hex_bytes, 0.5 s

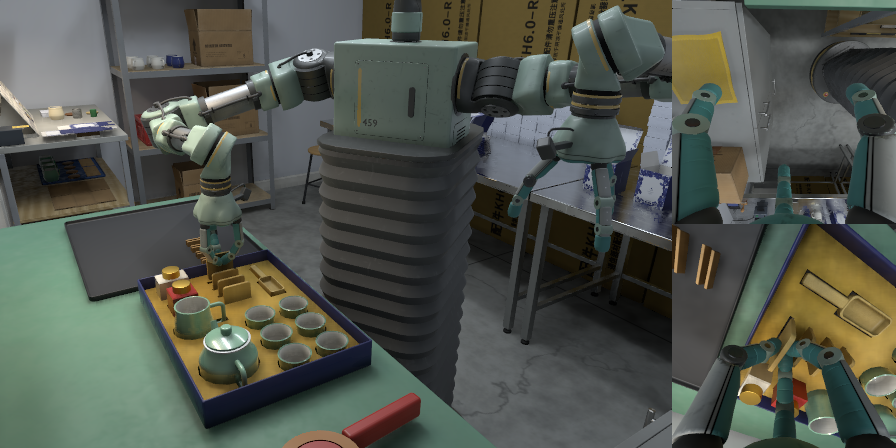R -239 479 985, -4 100 4, 51 6 -86, 2, tips 0 -11 147, 6 5 145, -6 5 145. L 344 276 702, 0 100 0, -88 0 47, 142, tips 0 82 147, 71 -41 147, -71 -41 147. Base. Camera 1456, 0 38 93, 100 0 0

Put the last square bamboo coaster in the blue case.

7F98018568037FF7E4FFF800800800800800800800800800800800800800800800000800800800800800800800800800800800800
